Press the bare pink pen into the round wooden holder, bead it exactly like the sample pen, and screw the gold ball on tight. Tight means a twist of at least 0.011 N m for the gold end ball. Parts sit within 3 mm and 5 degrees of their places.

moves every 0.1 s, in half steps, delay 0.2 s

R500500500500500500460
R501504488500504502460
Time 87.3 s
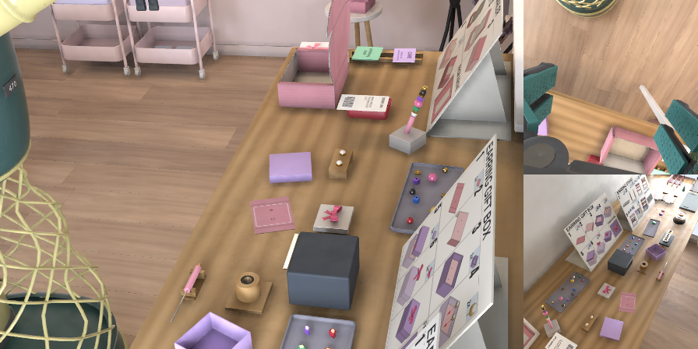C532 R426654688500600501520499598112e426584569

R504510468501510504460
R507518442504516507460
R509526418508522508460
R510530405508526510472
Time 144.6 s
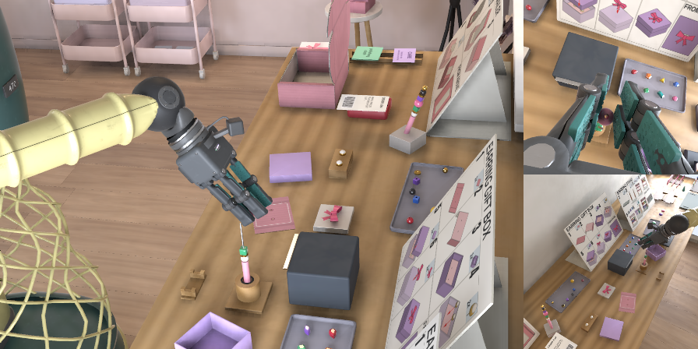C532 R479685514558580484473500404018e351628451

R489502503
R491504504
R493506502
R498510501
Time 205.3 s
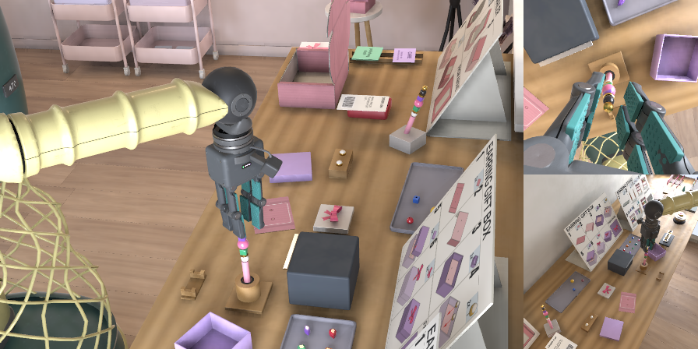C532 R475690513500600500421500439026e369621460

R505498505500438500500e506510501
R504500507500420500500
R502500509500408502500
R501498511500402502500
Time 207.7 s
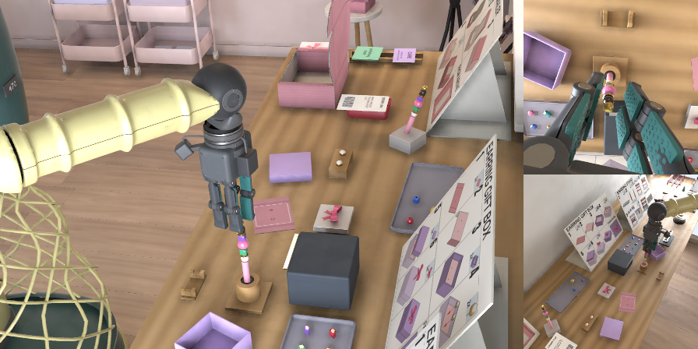C532 R471689516500600500549500587026e367626458

R500498502500500500484
R500500500
hold
hold
R500500502500504500500
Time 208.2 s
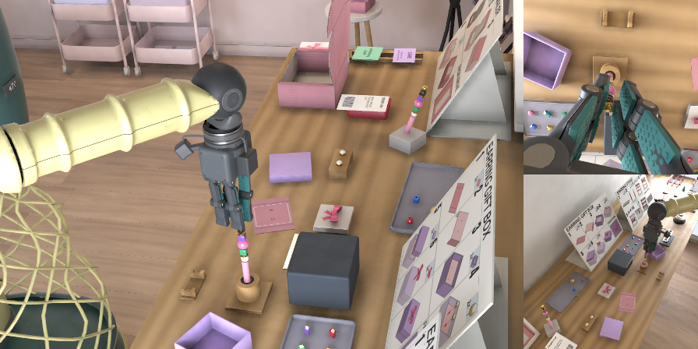C532 R471689516500600500549500587012e367626458

R500502502500512500500
R501502502500522500500
R501502502500534500500e502502500
R501502504500542500500
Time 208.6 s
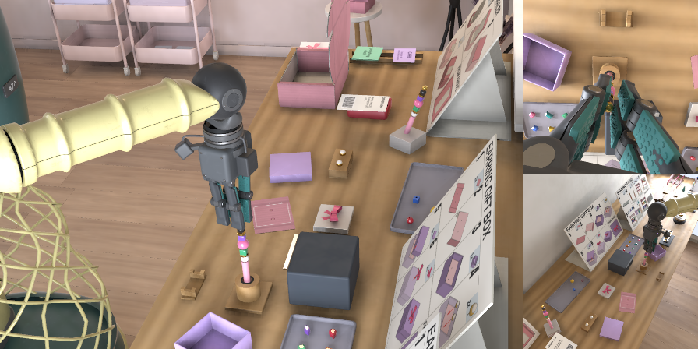C532 R471689517500600500552500585012e367626458

R503502505500548500500
R503500503500552500500
R503500503500552500500e502502500
R503500503500552500500
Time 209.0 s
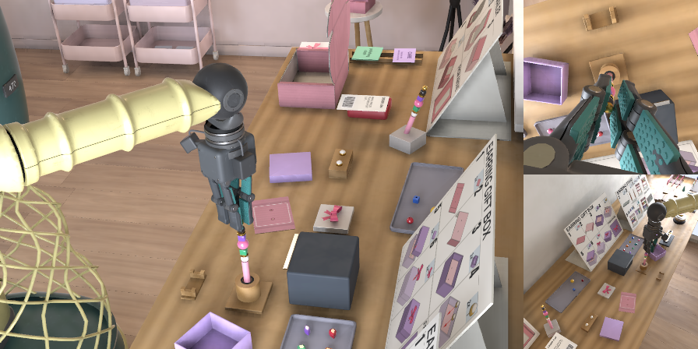C532 R472690517500600500576500565012e368626458

R503500503500552500500
R503500503498552500500
R504500501498552500500
R504498501500552500500
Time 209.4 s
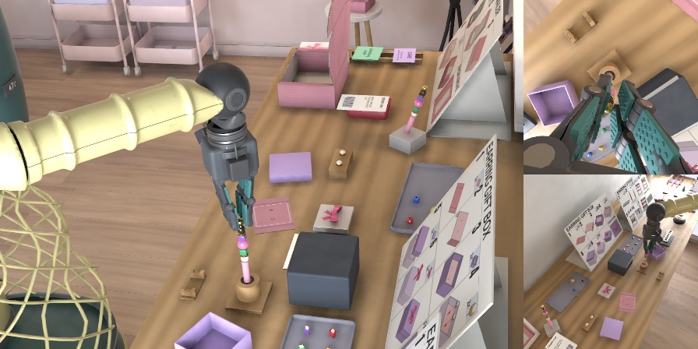C532 R473690518500600500595500530012e369626459

R504498501500550500500e502504500
R504498501500550500500
R504498501500552500500
R502498500500552500500
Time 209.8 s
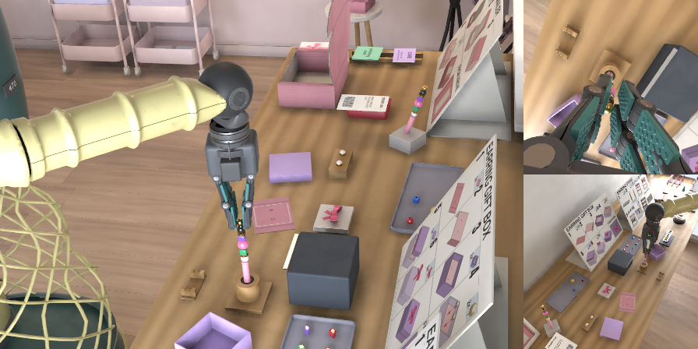C532 R474690518500600500599500486012e370625460

R502498499500552500500
R502498499500552500500
R502498499500552500500
R502498499500552500500e500500500
